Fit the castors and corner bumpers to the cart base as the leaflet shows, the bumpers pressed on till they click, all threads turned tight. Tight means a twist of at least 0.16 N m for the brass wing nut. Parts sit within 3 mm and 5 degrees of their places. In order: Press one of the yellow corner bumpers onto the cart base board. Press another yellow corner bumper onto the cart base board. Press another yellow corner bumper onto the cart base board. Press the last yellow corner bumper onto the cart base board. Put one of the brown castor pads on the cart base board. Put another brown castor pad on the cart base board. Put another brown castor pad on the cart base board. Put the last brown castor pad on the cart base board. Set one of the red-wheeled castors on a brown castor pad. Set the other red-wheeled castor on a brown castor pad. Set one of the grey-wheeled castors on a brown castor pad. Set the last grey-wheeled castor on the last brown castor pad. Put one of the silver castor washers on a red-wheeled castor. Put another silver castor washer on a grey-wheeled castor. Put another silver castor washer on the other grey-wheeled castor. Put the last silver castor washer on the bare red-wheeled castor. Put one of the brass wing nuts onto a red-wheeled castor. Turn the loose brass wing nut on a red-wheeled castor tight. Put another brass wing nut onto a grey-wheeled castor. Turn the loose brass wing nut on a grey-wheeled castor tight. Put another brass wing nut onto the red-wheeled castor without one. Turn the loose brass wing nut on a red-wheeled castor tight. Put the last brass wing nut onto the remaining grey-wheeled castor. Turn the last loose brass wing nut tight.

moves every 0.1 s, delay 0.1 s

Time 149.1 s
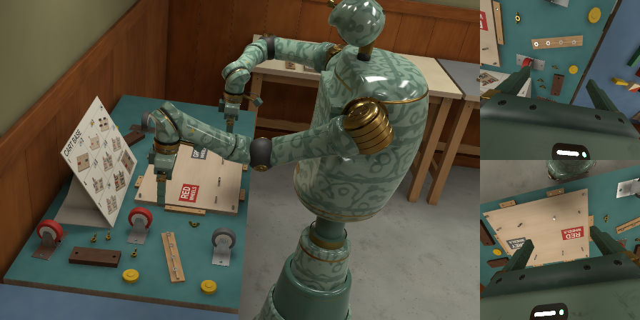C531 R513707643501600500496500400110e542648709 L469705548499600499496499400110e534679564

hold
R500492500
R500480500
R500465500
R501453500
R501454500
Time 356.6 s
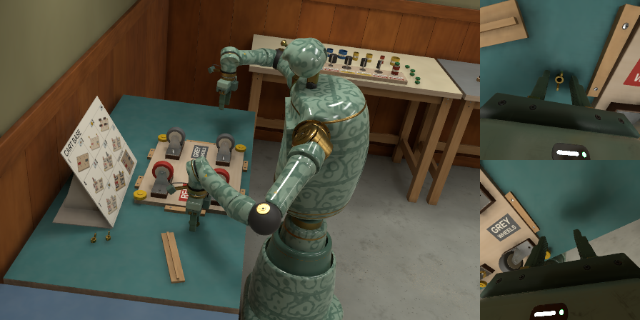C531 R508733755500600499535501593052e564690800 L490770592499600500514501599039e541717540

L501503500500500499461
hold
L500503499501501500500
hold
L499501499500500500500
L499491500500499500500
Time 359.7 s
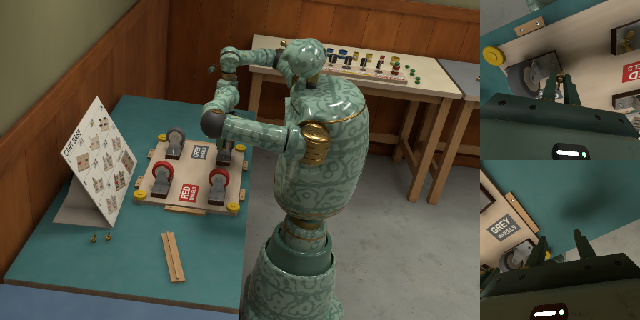C531 R508733755500600499535501593052e564690800 L508747688500600500446499416015e500685617

L503515502501497500500
L501510499
L501505500
hold
hold
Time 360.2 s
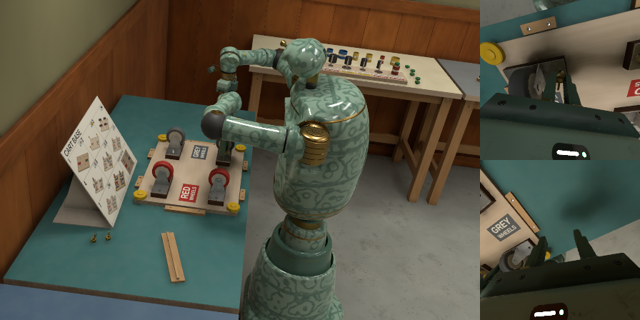C531 R508733755500600499535501593052e564690800 L510754690500600500453500412015e500688620

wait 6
L500500499
L501501498
L501503498
L501504499
L499505500
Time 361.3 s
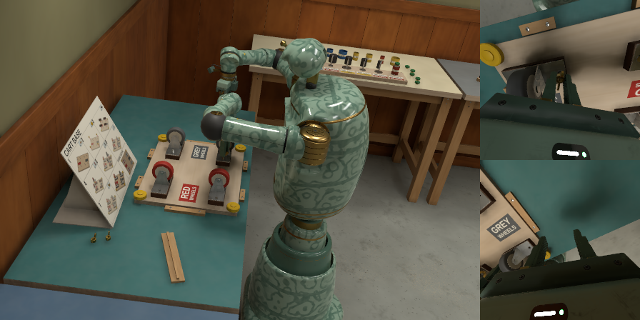C531 R508733755500600499535501593052e564690800 L510755690499600500453500412015e500689619

L498505500
L499504500
L501503500
hold
hold
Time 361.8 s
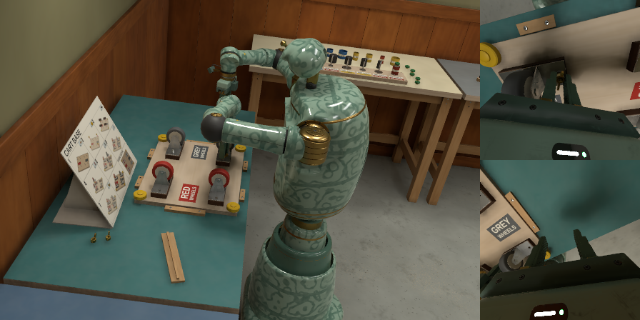C531 R508733755500600499535501593052e564690800 L510757690499600500453500412015e500690619

hold
L500503499
L500506500500503500500
L500505500500521500500
L500503500500540500500e501518498
L500503500500550500500
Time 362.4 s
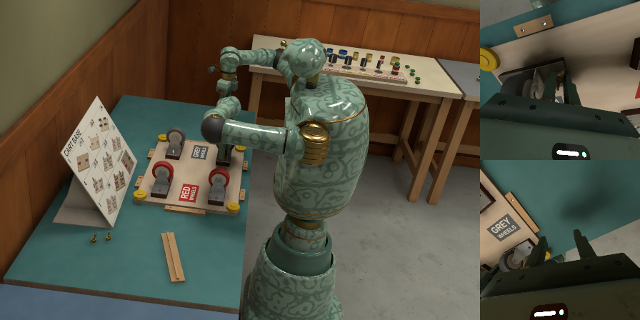C531 R508733755500600499535501593052e564690800 L510759690499600500436500423015e500694619

L500502500501552500500
L500502500501552500500
L500502500501548500500
L500502500500531500500
L500502500500512500500e501509499
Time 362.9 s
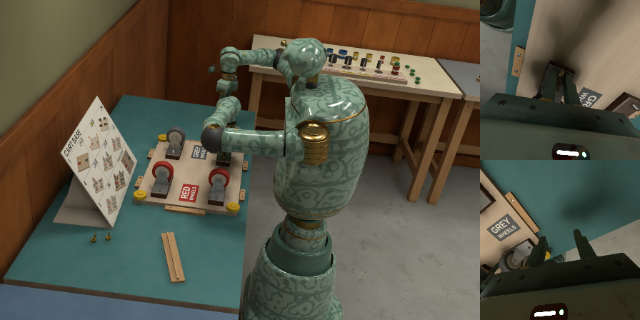C531 R508733755500600499535501593052e564689800 L510759690500600500400500500015e501701619

hold
hold
L500502500500500500530
hold
hold
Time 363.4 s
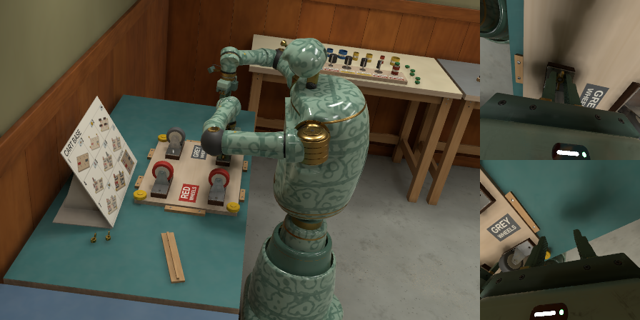C531 R508733755500600499535501593052e564690800 L510759690500600500400500504043e501703619

hold
L502498501
L511492510500501500500
L520487517
L523490513
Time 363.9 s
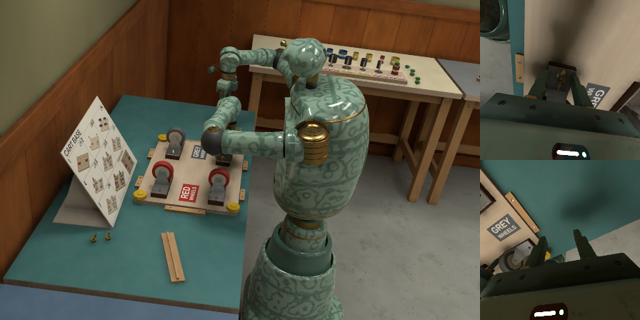C531 R508733755500600499535501593052e564690800 L512758691500600500400500505045e501702620

L521496503
L517499494
L513499488
L506499480
L499500473
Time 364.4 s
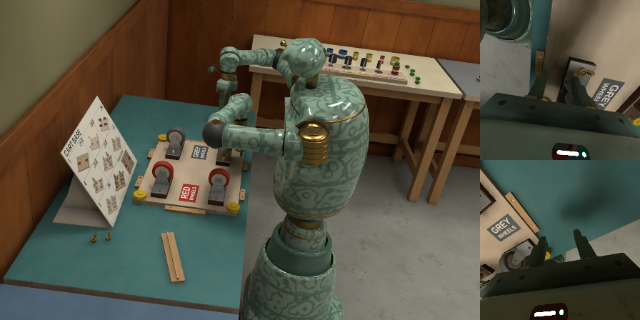C531 R508733755500600499535501593052e564690800 L521756693500600500400500505045e501698624

L493500476
L489500484
L485500494e499505490
L483500500
L484500505
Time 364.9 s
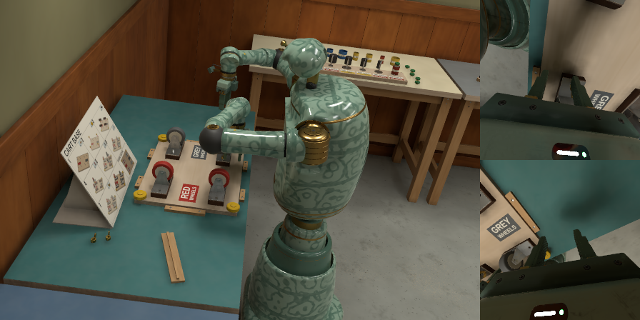C531 R508733755500600499535501593052e564690800 L518756684500600500400500505044e500699614

L487500511
L494500520
L501500526
L507499523
L512499516
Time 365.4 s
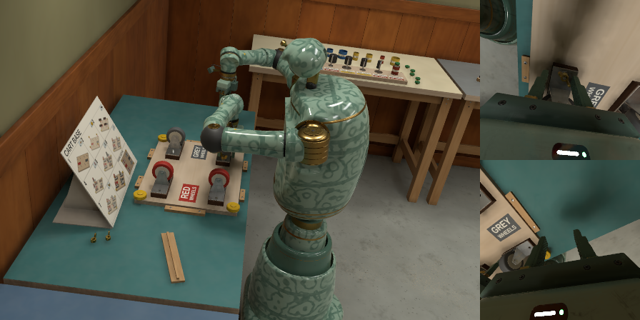C531 R508733755500600500535501594052e564690800 L513756691500600499400500505045e501699620

L516499506
L518499500
L517499494
L514499488
L507500479e495502483
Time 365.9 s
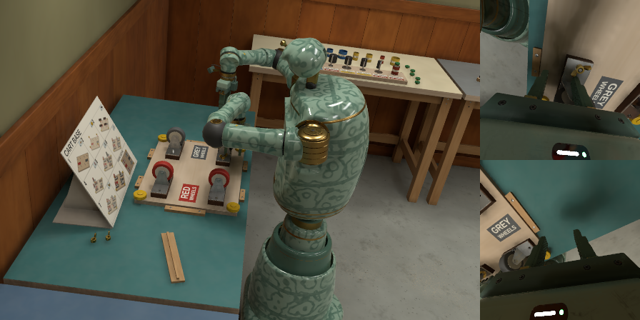C531 R508733755500600499535501593052e564690800 L521756694500600500400500505045e501698624

L499500473e494503476
L494500476
L489500484
L485500494
L482500500
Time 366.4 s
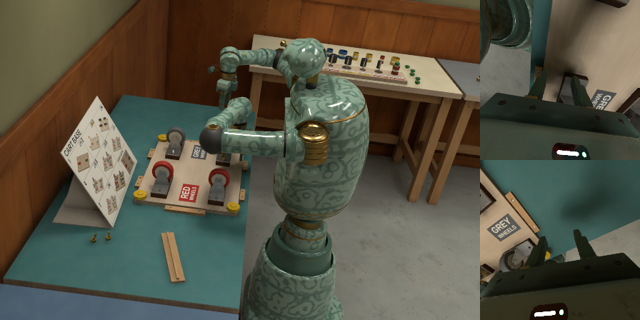C531 R508733755500600499535501593052e564690800 L519756684500600500400500505044e500699614

L483500506
L488500511
L495499520
L501499526
L507499524
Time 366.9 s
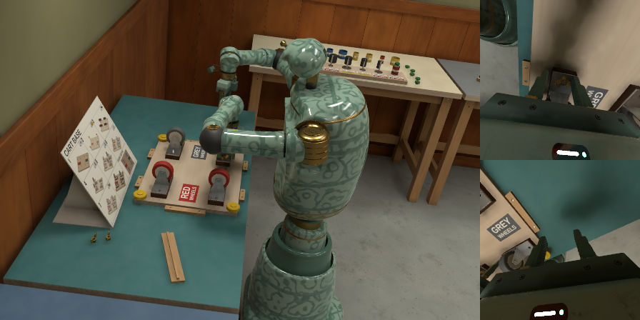C531 R508733755500600500535501594052e564690800 L513756689500600499400500505045e501699620

L512500515
L516499506
L518499500
L517499494e500502498
L514499488
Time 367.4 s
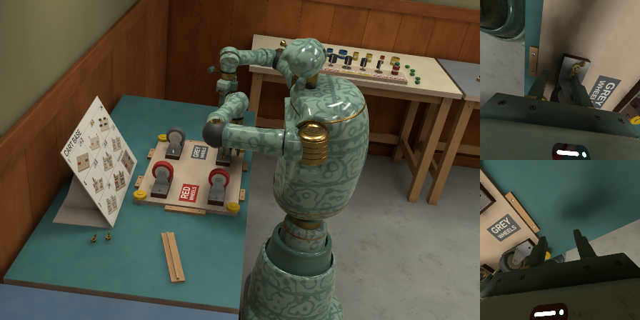C531 R508733755500600499535501594052e564690800 L518756695500600500400500505045e502698625

L507500479
L499500473
L493500477
L489500484
L485500494
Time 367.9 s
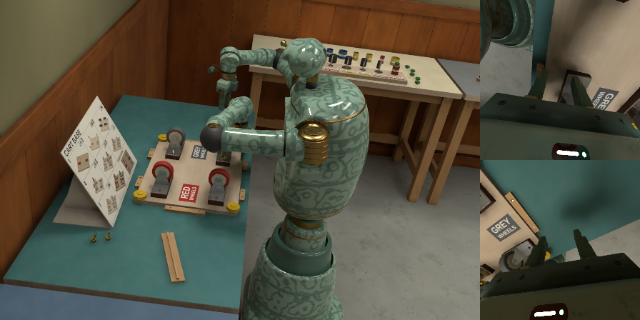C531 R508733755500600499535501593052e564690800 L520756685500600500400500505045e500698615

L483500500
L484500506
L487500511
L494499520
L500499526e506504524
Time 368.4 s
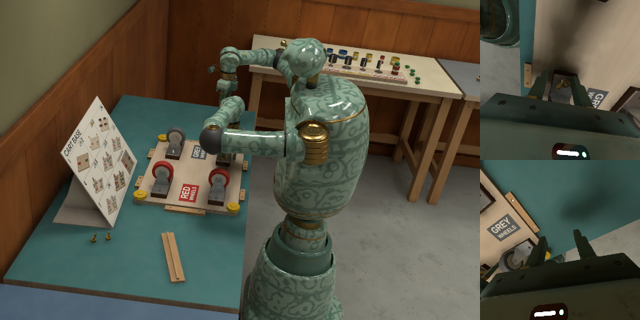C531 R508733755500600499535501593052e564690800 L513756686500600500400500505044e500699615

L507499523
L512500515
L516500506
L518499500
L517499494
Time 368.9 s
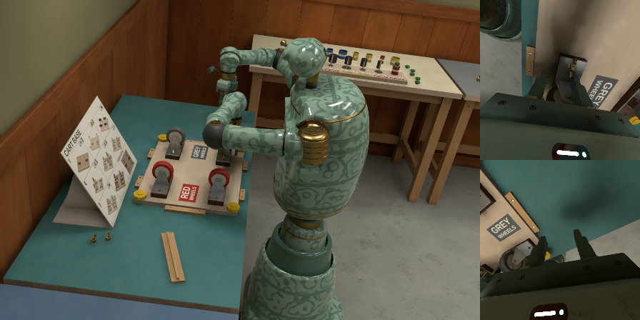C531 R508733755500600499535501593052e564689800 L517756695500600500400500505045e502699625

L514499488
L507499479
L500500473
L494500476
L490500484
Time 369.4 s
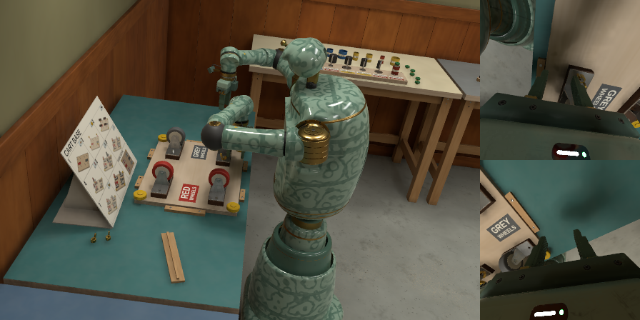C531 R508733755500600499536501593052e565689800 L521756688500600500400500505045e500698619

L493499493
L497500498
hold
hold
hold
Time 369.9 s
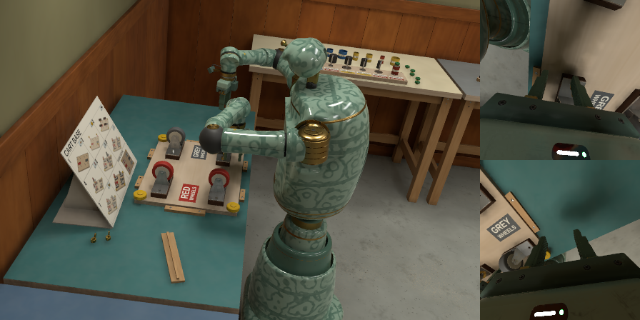C531 R508733755500600499536501593052e564689800 L519756683500600500400500505044e500698614

L500495500
L499492500
L494492505
L487496510e501502506
L482500515e502507509
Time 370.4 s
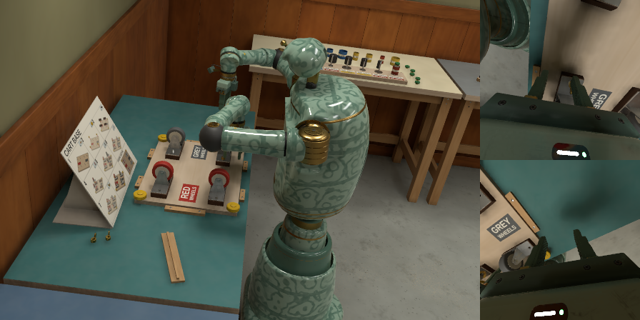C531 R508733755500600499535501593052e564689800 L518753684500600500400500505045e499696615

L481504516
L487509510
L495512504
L500511500
L501507500500500500460
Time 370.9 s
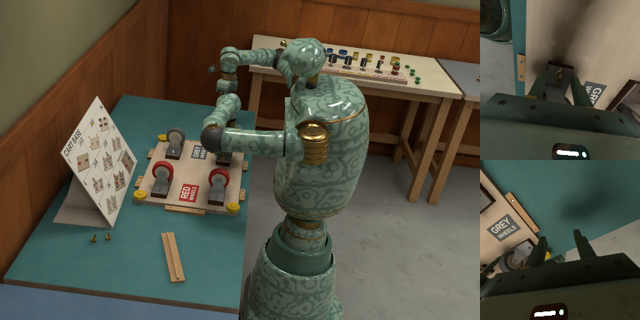C531 R508733755500600499535501593052e564690800 L510756690500600500400500505045e501700618

L501503500500500500460
L501501500501500500463
hold
L500500499500504500500
L500500500500521501500
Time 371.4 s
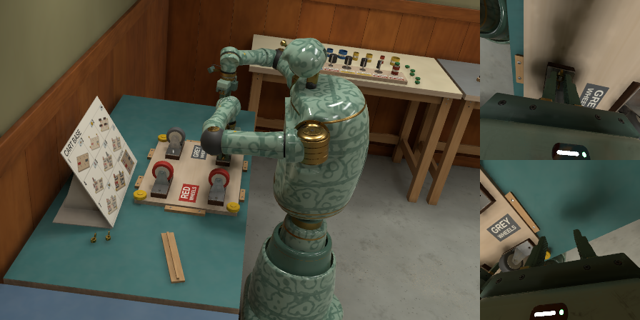C531 R508733755500600499535501593052e564690800 L510758690500600500400500506015e501702618

L500500500500540501500
L500500500501550500500e503517500
L500500500501553500500
L500500500501553501500
L500499500501552501500e506518500
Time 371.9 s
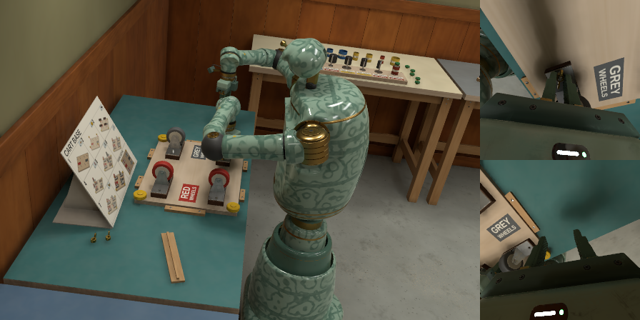C531 R508733755500600499536501593052e564690800 L510759690501600500426501567015e502708618

L500499500501552501500
L499499500501553501500
L499499500501553500500e506518501
L499499500502552500500
L499499500502552500500
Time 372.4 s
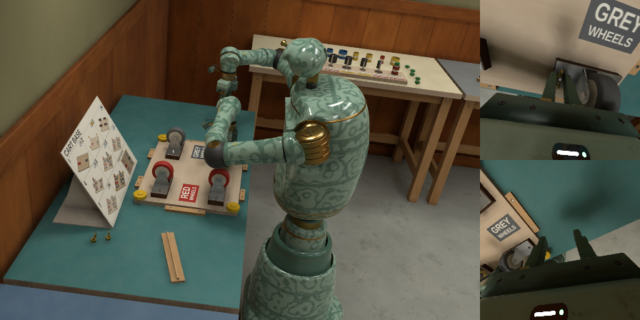C531 R508733755500600499536501593052e564690800 L510759690500600499513501599015e505716619

L500499500501552501500
L501499500501552501500e509516504
L501499499501549500500e505510502
L500499499500532500500
L500499499500514500500
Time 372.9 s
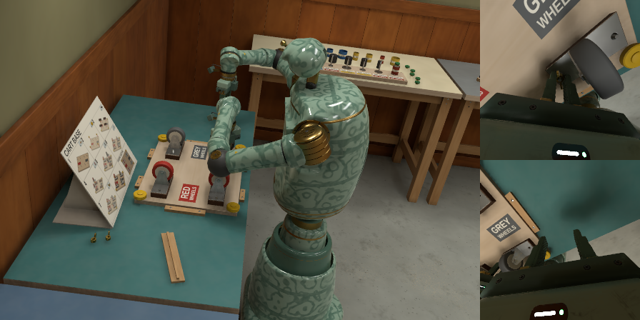C531 R508733755500600499535501593052e564690800 L510759690500600500589500545015e508723620

hold
hold
L500499500500504500520
hold
hold
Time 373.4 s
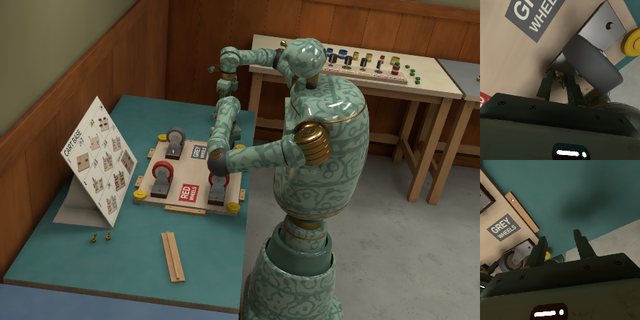C531 R508733755500600499535501593052e564690800 L510758690500600500591500541036e508723620

hold
hold
hold
L501486499
L500474498500499500500
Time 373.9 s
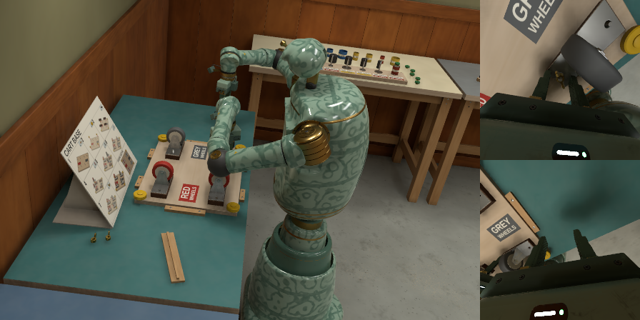C531 R508733755500600499535501593052e564690800 L510758690500600500592500539036e508723620

L496471491500494500500
L493477481500488500494
L486487466500478500500
L481496454499469500492
L478503446499464500500
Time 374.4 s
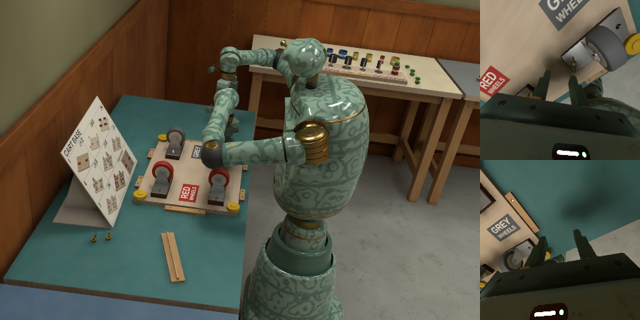C531 R508733755500600499535501593052e564690800 L506747679500600501580500560036e502711612

L478506445499464499500e501497443
L482506454499470499500
L487505467499478500500
L493503483499488500500
hold
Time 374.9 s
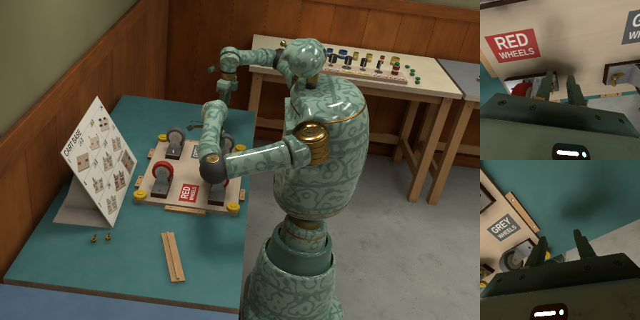C531 R508733755500600499535501593052e564690800 L497749656500600500539500592028e503709587

hold
hold
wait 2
B501501498
B506504493
B512509486
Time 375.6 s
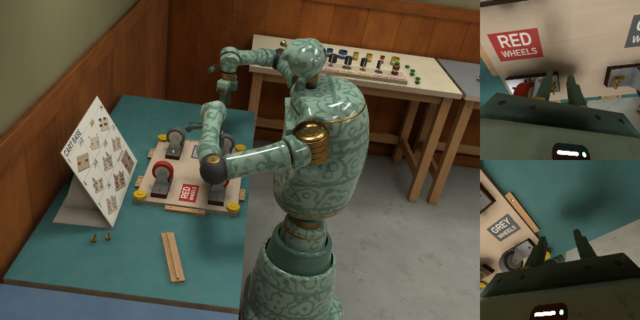C531 R508733755500600499536501593052e564690800 L497749656500600500539500592028e503709586

L499500499 B517513479
B521515474
B523516471
B523516471
B521515474
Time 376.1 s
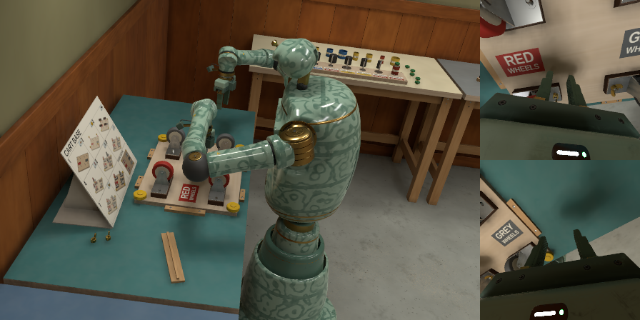C531 R506733756500600499543501590052e566690797 L487749658500600500546500589028e487709587

B517513478
B512509484
B506505492
hold
hold
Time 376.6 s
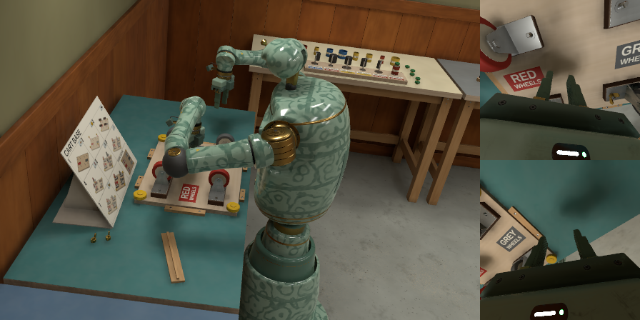C531 R504733757500600499549501587052e567690794 L479749661500600500552500586028e474709590

hold
hold
L499501485500491500500
L498502469500482500500
L495504452500473500500
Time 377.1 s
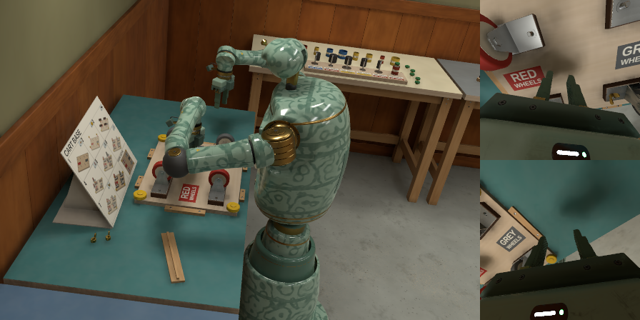C531 R504734757500600499549501587052e567690794 L479750657500600500544500590028e475708584

L492505442499466500500
L488506437499462500500
L484506437499461500500e527495439
L480506437499461499500e532496444
L476506439499462499500
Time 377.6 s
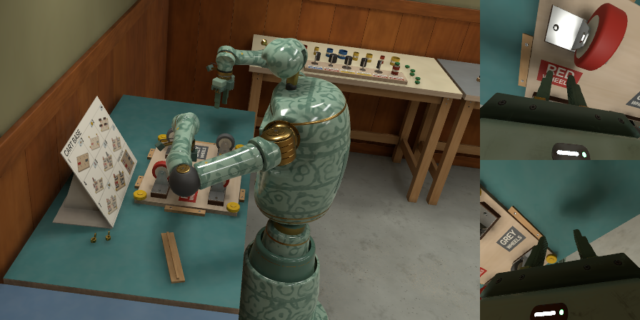C531 R504733757500600499549501587052e567690794 L474752629500600500488500599028e484705558

L472506441499462500500
L468506444499462500500
L464506446499461500500
L461506448499461500500
L457506451499462500500
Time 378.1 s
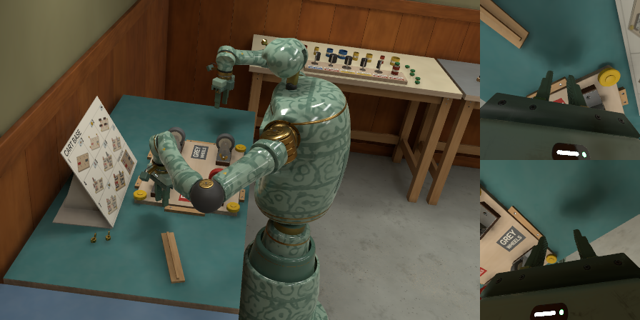C531 R505733757500600499549501587052e567690794 L460756598501600500426501568028e500701538

L454506455499462501500
L451506459499462501500
L451505463499463501500
L458504471499470500500
L466503479499477500500
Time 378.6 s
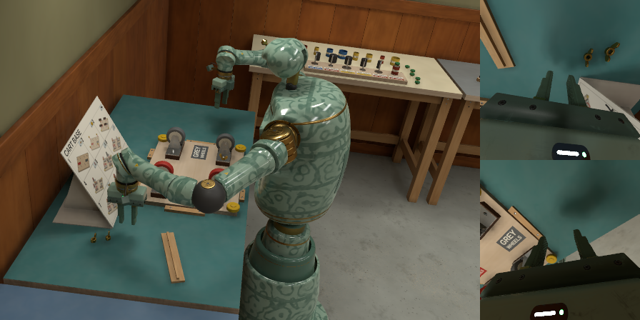C531 R504733757500600500549501587052e567690794 L436759573501600500400501503028e499701539

L477502487499485501500
L487501494499491501500
L494500498
hold
hold
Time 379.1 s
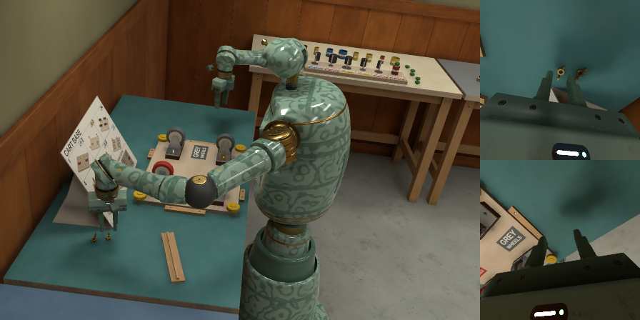C531 R504733757500600500549501587052e567690794 L425760566501600500403501477028e494702544

hold
L501500501
hold
hold
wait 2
L500503501500508501500
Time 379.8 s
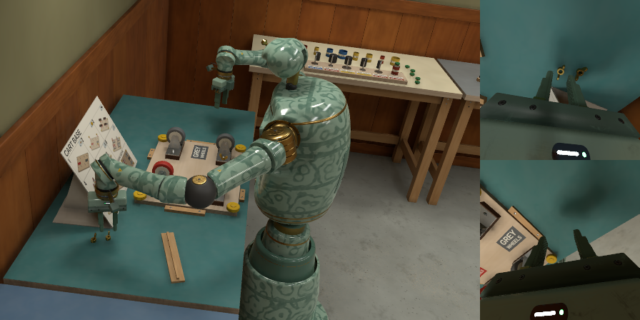C531 R504733757500600499549501587052e567690794 L425760566501600500403501477028e494702544

L500508501500516501500
L500517500500515500500
L500523500500510500500
L501520500
L501512500
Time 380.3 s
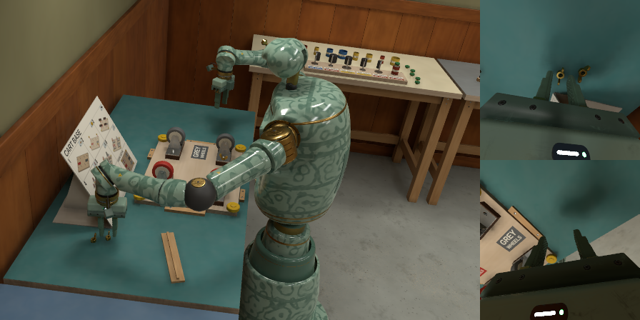C531 R504733757500600499549501587052e567690794 L425768566501600500400501497028e494706545

L501506500
hold
hold
L500502500500500499472
hold
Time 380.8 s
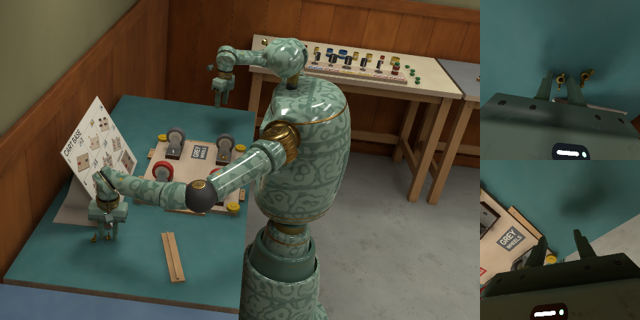C531 R505733757499600499549501587052e567690794 L425769566500600500400500497028e494707545

hold
hold
L501500500
L501489500
L501476502
L504464509500496500500
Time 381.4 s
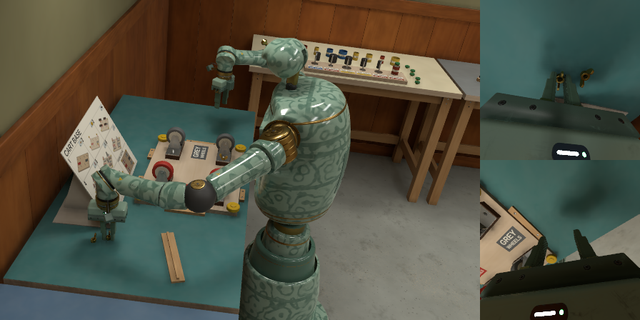C531 R504733757500600500549501587052e567690794 L425767566500600500400500497015e494705545

L508460519500490500500
L514461533500483500500
L518466544500478500500
L521472550500475499500
L523476553500473499500
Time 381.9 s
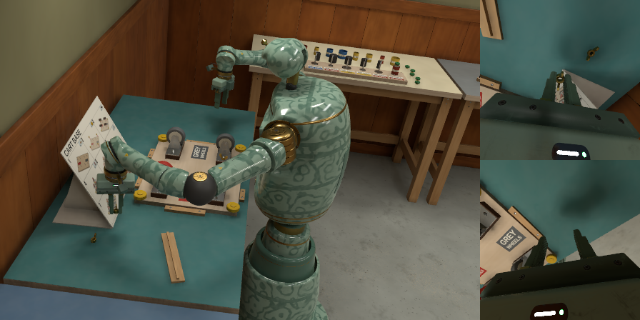C531 R504733757500600500549501587052e567690794 L431748582499600499404499471015e492697545

L523478555500473499500e486482515
L524478556500472499500
L524478555500472499500
L524478556501472500500
L523481556501472500500
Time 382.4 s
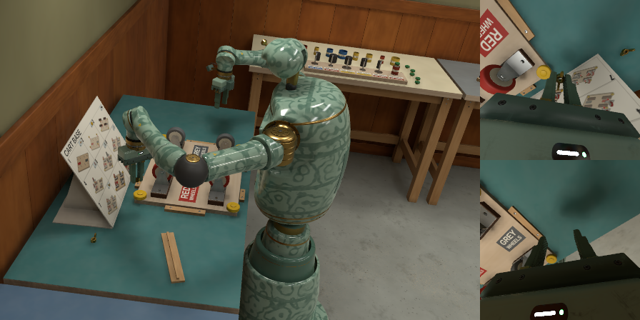C531 R504733757500600500549501587052e567690794 L442737611500600499430500428015e484687555

L524484556500472500500
L524490556500472500500
L524496556500472500500
L521507550501475499500
L518518542501479500500
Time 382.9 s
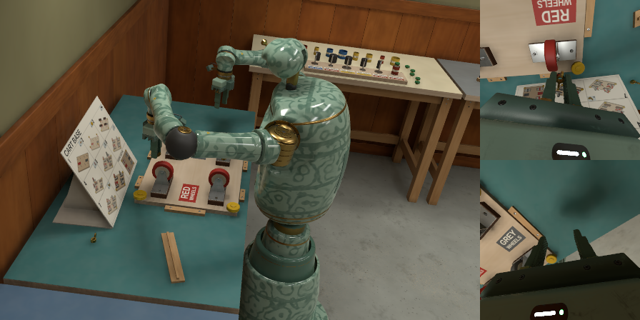C531 R504733757500600500549501587052e567690794 L452731638500600499469499405015e477678571

L513532529501485500500
L509540519501490500500
L505540509501495500500
L502533503
L501522500
